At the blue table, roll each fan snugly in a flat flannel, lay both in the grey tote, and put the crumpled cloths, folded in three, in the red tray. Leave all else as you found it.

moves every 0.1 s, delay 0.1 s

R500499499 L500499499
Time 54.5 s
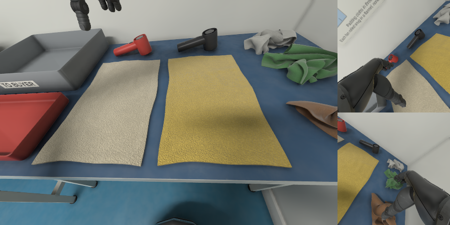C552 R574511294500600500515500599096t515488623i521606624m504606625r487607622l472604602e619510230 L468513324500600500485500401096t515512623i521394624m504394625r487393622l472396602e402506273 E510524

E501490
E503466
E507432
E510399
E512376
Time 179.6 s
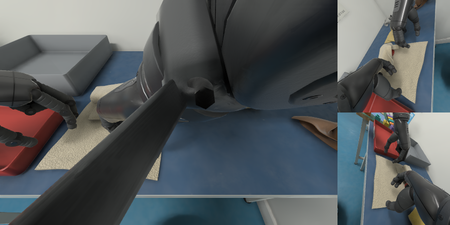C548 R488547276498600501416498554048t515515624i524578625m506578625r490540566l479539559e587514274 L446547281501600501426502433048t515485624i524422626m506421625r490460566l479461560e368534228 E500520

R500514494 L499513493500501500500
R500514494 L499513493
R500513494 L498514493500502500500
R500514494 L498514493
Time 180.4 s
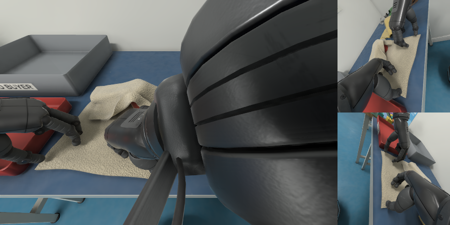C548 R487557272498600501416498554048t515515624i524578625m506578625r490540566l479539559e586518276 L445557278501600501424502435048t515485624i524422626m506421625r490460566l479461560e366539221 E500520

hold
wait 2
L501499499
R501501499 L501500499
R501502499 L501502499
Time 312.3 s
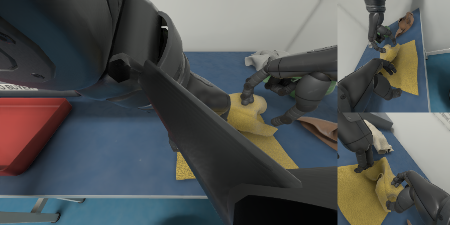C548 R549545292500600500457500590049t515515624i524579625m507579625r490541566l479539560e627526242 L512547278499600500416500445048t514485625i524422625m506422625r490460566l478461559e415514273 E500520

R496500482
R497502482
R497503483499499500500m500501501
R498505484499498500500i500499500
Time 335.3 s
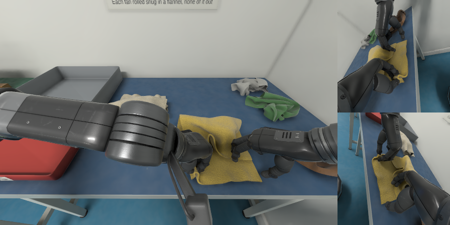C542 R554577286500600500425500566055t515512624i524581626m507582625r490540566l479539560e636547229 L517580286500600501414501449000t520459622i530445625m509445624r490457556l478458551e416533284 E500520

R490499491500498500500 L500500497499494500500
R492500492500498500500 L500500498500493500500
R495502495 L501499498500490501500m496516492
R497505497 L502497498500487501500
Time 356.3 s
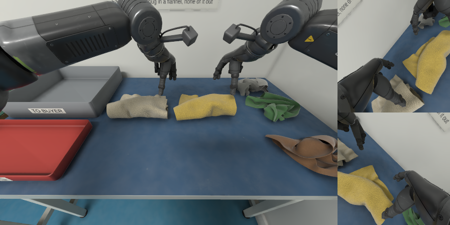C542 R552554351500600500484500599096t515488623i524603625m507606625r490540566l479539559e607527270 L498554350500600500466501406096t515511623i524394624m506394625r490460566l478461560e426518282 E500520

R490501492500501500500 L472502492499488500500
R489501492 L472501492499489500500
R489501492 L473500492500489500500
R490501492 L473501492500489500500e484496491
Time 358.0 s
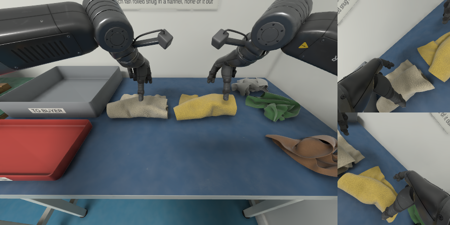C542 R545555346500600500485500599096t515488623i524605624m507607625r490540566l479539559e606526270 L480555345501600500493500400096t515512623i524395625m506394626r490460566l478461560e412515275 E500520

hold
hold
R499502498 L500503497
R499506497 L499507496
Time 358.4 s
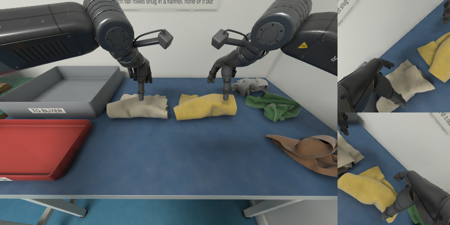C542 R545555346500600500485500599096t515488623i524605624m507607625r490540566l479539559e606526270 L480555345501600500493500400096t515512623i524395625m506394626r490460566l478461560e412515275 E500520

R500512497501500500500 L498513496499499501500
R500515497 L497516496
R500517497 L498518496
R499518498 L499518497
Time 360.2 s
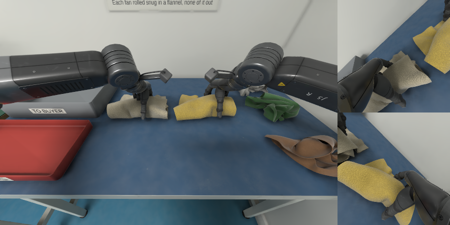C542 R545574346500600501485499599096t515488623i524606624m507607625r490540566l479539559e610535271 L479575344500600499494499400096t515512623i524395625m506394626r490460566l478461560e409523278 E500520

R501499499i500491501 Lt500494501i500504501
R502499499t500504501m500494500 Li500506500m500504500
R501499499499500500500t500507500i500495500m500494500 Lt500496500i500505500m500504500
Ri500494500m500494500 Lt500496500m500505500
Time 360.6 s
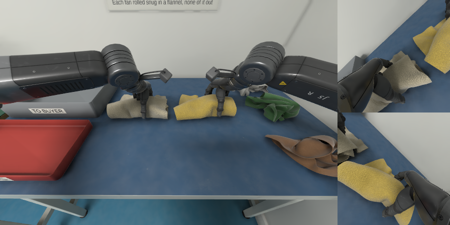C542 R546574346500600500485500599090t515493624i524597625m506600625r490540566l479539559e610535270 L479575344500600499494499400090t515505624i524402626m506399625r490460566l478461560e409523277 E500520

Rt500505500i500494500m500494500 Lt500495500i500505500
Rt500506500i500494500m500494500 Lt500496500i500505500m500505500
Rt500506500i500494500m500494500 Lt500496500i500505500m500505500
Rt500506500i500494500m500495500 Lt500496500i500506500m500505500
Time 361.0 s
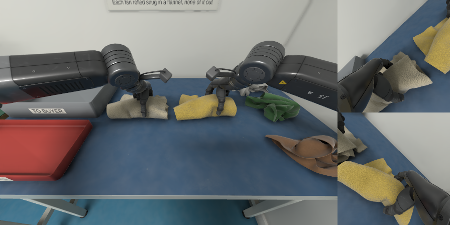C542 R546574346500600500485500599075t515501624i524590625m506592625r490540566l479539559e610534270 L479575344500600499494499400080t515500625i524406625m506404625r490460566l478461560e409523277 E500520

Rt500506500i500494500m500495500 Lt500496500i500506500m500505500
Rt500506500i500494500m500495500 Lt500496500i500506500m500505500
Rt500505500i500494500m500495500 Lt500495500i500507500m500505500
Rt500505500m500495500 Lm500505500
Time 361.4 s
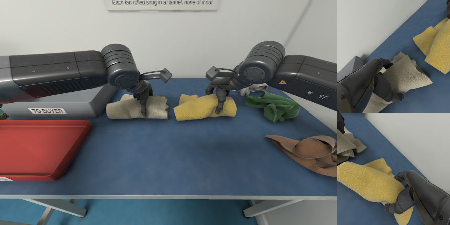C542 R546574346500600500485500599066t515506624i524586625m507588625r490540566l479539559e610534270 L479575344500600499494499400074t515498624i524409625m506409626r490460566l478461560e409523277 E500520

Rt500506500i499494500m500495500 Lt500499500i499502501m500505500
Rt500501500i499499500m500495500 Lm500505500
hold
Rm500495500 Li500500499m500505500
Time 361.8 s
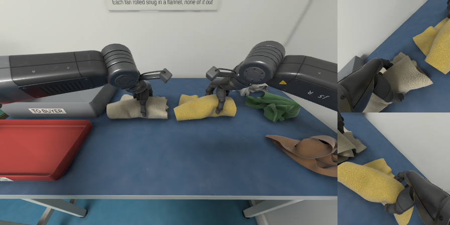C542 R546574346500600500485500599066t515505624i524587625m507585625r490540566l479539559e610534270 L479575344500600500494499400074t515500624i524409626m506412626r490460566l478461560e409523277 E500520

Rm500495500 Li500499500
Ri500499500 Lm500505499
Rm500495499
Rm500494499 Lm500501499
Rm500498499 Lt500484501i500507501m500507499r500500499l500500499
Rt500516500i499492500m499493499r500500499l500500499 Lt501469498i499514500m500514497r500500497l501500497
Rt501530497i499485500m499486498r500500497l501500498 Lt502458494i499520499m499520496
Rt502541492i498480498m499480495l501500497 Lr500500497l501499497
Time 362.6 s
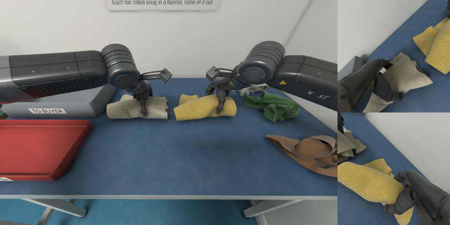C542 R546574346500600500485500599065t515506624i524586625m507585625r490540566l478539559e610534270 L479575344500600499494499400070t515496625i524410626m506412625r490460565l478461559e409523277 E500520

Ri499481498r500500497 Lt503461493i499519499m499521496r500500497l501499498
Rt503540491i499480497m500480495r500500497l501501497 Lt503461493i499520499l501500498
Rm500479495 Lm500522496r500500497l500500498
Rt502540491i498479497r500500497l500500498 L500499499i499521499l500500498
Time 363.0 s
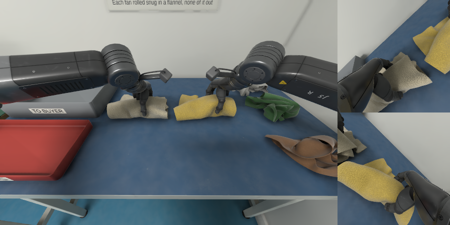C542 R546574346500600499485501599060t515509624i524584625m506584625r490540562l479539556e610535270 L479575344500600499494499400068t515494624i524410626m506412625r490460562l479460555e409523277 E500520

Rt502541491m499478495r500501497l500500498 Lr500499497l500500498
Rt502541490i498478497l500500498 Lt503461492r500499497l500499498
Rr500501498l500501498
Rr500501498 Lm499523495r500499498l500499499
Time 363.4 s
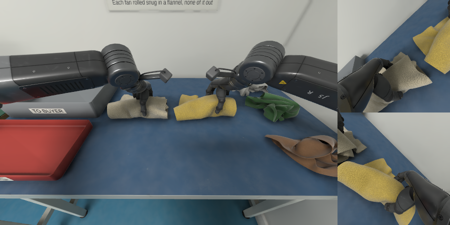C542 R546574346500600499485501599060t516508624i523584625m506584625r490541558l479540553e610534271 L479575344500600499494499400068t515494624i524410626m507412625r490459558l479460552e409523278 E500520

Rm500478494l500501499 Lt503460492i498522498m499524495l500499499
R500499499t503542490r500501499l500501499 L500498499r500499499
R500498499r500501499 Lr500499499
R500497499 L500496499t503459492i499522498
R500495499m499477494r500501499 L500495499r499499499
R500493499 L500492499
R500490499 L500491499m499524495
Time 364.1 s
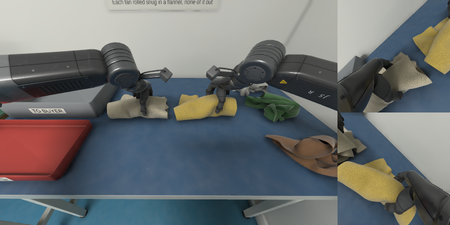C542 R546573346500600499485501599060t516509624i524584625m506584625r490543556l478541551e610534270 L479574344500600499494499400067t515494624i524411626m506412625r490458556l478458551e409523277 E500520

R499489499 L499489499
R499488499 L499488499
R499487499 L499487499
R500486499 L500487499
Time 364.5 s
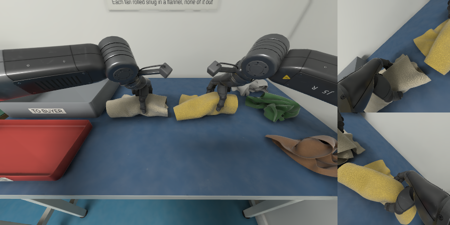C542 R546570346500600499485501599060t516509624i523584625m505584625r490543556l478541551e609533270 L479571344500600499494499400067t515494624i524411625m506412625r489457556l478458551e409521277 E500520

R499487499 L500488499
R499489499 L500490499
R499492499 L500493499
L500495499
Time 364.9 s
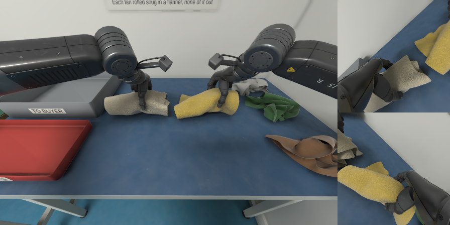C542 R546566346500600499485501599060t516509624i523584625m505584625r490543556l478541551e609531270 L479567344500600499494499400067t515494624i524411625m506412625r489457556l478458551e410520276 E500520

R500497499
L499497499
hold
hold
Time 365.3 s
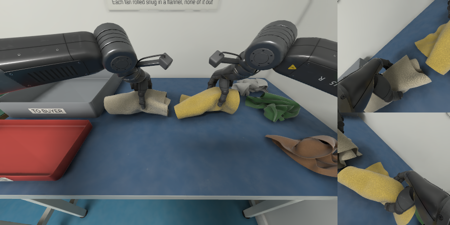C542 R546565346500600499485501599060t516509624i523584625m505584625r490543556l478541551e609531270 L479566344500600499494499400067t515494624i524411625m506412625r489457556l478458551e410520276 E500520

hold
hold
hold
hold
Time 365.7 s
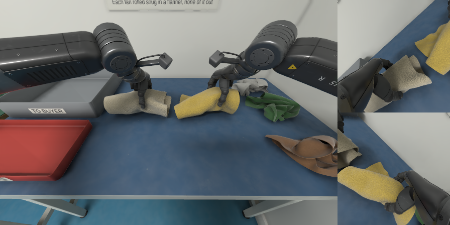C542 R546565346500600499485501599060t516509624i523584625m505584625r490543556l478541551e609531270 L479566344500600499494499400067t515494624i524411625m506412625r489457556l478458551e410520276 E500520

Lm500525495
hold
hold
Li498522498
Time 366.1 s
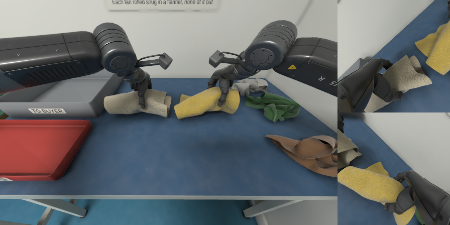C542 R546565346500600499485501599060t516509624i523584625m505584625r490543556l478541551e609531270 L479566344500600499494499400067t515494624i524411625m506412626r489457556l478458551e410520276 E500520

hold
hold
hold
hold
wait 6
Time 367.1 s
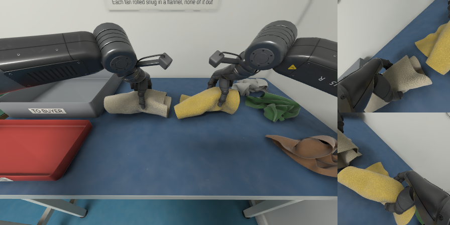C542 R546565346500600499485501599060t516509624i523584625m505584625r490543556l478541551e609531270 L479566344500600499494499400067t515494624i524411625m506412626r489457556l478458551e410520276 E500520

hold
hold
hold
hold
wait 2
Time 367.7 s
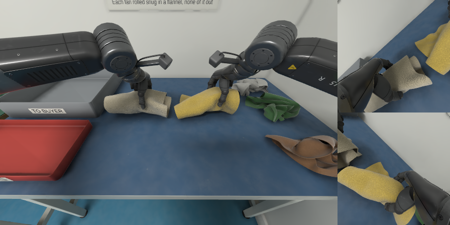C542 R546565346500600499485501599060t516509624i523584625m505584625r490543556l478541551e609531270 L479566344500600499494499400067t515494624i524411625m506412626r489457556l478458551e410520276 E500520

hold
hold
hold
hold
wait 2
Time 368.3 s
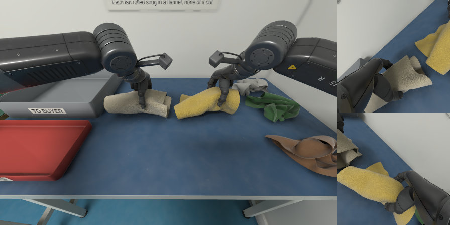C542 R546565346500600499485501599060t516509624i523584625m505584625r490543556l478541551e609531270 L479566344500600499494499400067t515494624i524412625m506412626r489457556l478458551e410520276 E500520

hold
hold
hold
hold
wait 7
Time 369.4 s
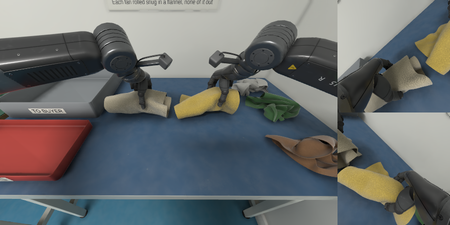C542 R546565346500600499485501599060t516509624i523584625m505584625r490543556l478541551e609531270 L479566344500600499494499400067t516493624i523412625m506412626r489457556l478458551e410520276 E500520

hold
hold
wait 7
R500497499
R500494498 L500494498
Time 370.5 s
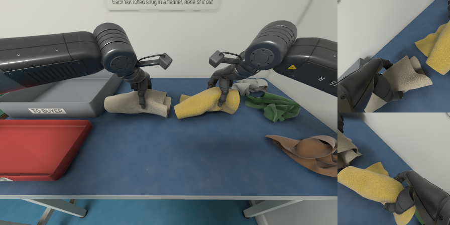C542 R546565346500600499485501599060t516509624i523584625m505584625r490543556l478541551e609531270 L479566344500600499494499400067t516493624i523412625m506412626r489457556l478458551e410520276 E500520

R500489498 L500490498
R499483498e496491500 L499483498e504492498
R499479498 L498478498
R499477498 L498475498501500500500
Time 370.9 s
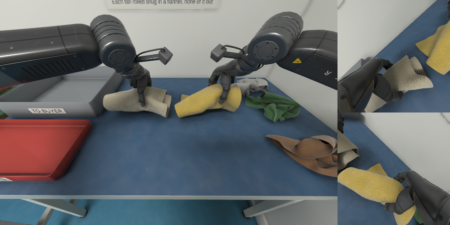C542 R546561345500600499485501599060t516509624i523584625m505584625r490543556l478541551e608529270 L479562343500600499494499400067t516493624i523412625m506412626r489457556l478458551e410518275 E500520

R500476497 L499475497
R500476498 L499476497
R499477498 L499475498
R499477498 L499475498
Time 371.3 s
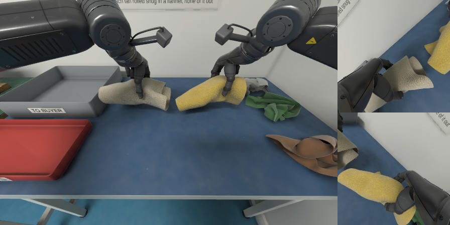C542 R546553345500600499485501599060t516509624i523584625m505584625r490543556l478541551e607525269 L479553343500600500494500400067t516493624i523412625m506412626r489457556l478458551e411515274 E500520

R500476498 L498476498
R500476497 L498476498e505491497
R499477497501500500500 L499476498e505490496
R499480497 L499480498
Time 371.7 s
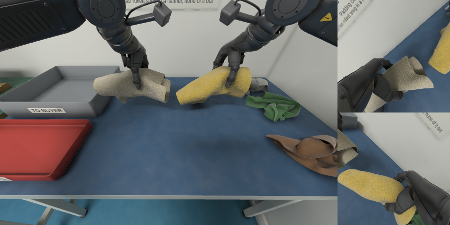C542 R546544344500600499485500599060t516509624i523584625m505584625r490543556l478541551e605522269 L478544343500600500494500400067t516494624i523412625m506412626r489457556l478458551e412511273 E500520

R500485498 L499484498
R500491499 L499491498501500500500
hold
hold
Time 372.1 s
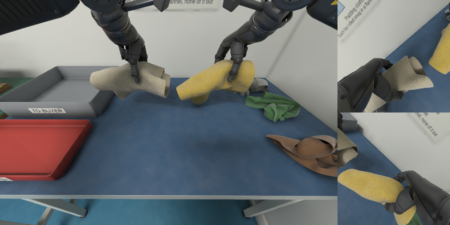C542 R546540344500600500485500599060t516509624i523584625m505584625r490543556l478541551e604520269 L478540342500600500494500400067t516494624i523412625m506412626r489457556l478458551e413509272 E500520

hold
hold
hold
hold
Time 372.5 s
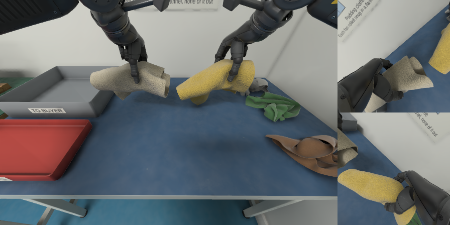C542 R546540344500600500485500599060t516509624i523584625m505584625r490543556l478541551e604520269 L478540342500600500494500400067t516494624i523412625m506412626r489457556l478458551e413509272 E500520

hold
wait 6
E503501
E520502
E550505
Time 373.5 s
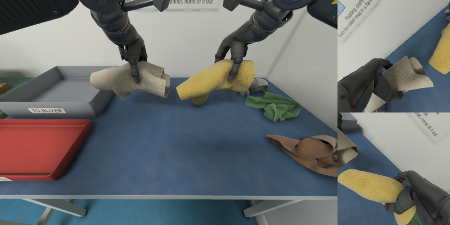C542 R546540344500600500486500599060t516509624i523584625m505584625r490543556l478541551e604520269 L478540342500600500494500400067t516494624i523412625m506412626r489457556l478458551e413509272 E500520

E584508
E610511
E619512
E610511
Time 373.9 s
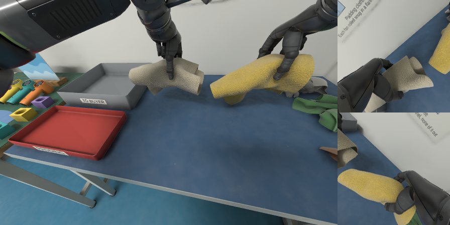C542 R575540329500600500511500599060t516509624i523584625m505584625r490543556l478541551e611520242 L509540345500600500468500405067t517494624i523412625m506412626r489457556l478458551e428509293 E516522

E582508
hold
hold
hold
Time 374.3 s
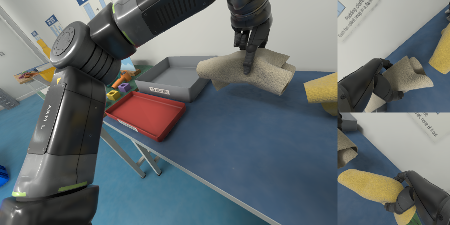C540 R607541296500600500547500588060t516509624i523584625m505584625r490543556l478541551e609520201 L551541334500600500436500423067t517494624i523413625m506412626r489457556l478458551e457510316 E539524

hold
hold
hold
hold
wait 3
